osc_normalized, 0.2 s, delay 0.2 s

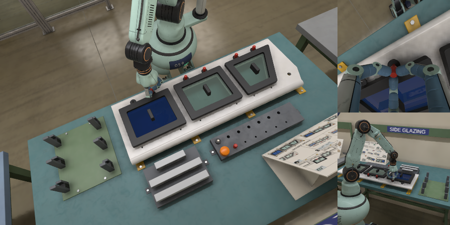R 254 -251 83, 0 0 -100, 88 48 0, 10, tips 0 -14 131, 12 6 132, -11 6 132. Base. Camera 809 -328 866, -46 11 -88, 43 90 -11

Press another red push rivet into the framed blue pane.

[-0.001, 0.001, -0.069, 0.000, 0.000, 0.000, 1.00, 0.000, 0.000, 0.000, 0.000, 0.000, 0.000, 0.000, 0.000, 0.000, 0.000, 0.000, 0.000]
